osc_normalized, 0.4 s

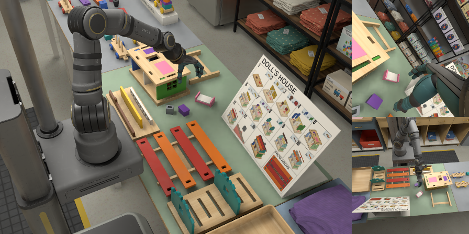R 478 166 171, -1 -12 -99, 100 7 -2, 70, tips 13 -2 105, 20 81 105, 5 81 105. Base. Camera -86 -856 1103, 32 64 -70, 90 -44 0

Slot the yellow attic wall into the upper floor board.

[-0.063, 0.022, -0.005, -0.007, -0.013, -0.012, -0.57, 0.000, 0.035, 0.000, 0.000, -0.045, 0.000, 0.000, -0.030, 0.000, 0.000, 0.000, 0.000]
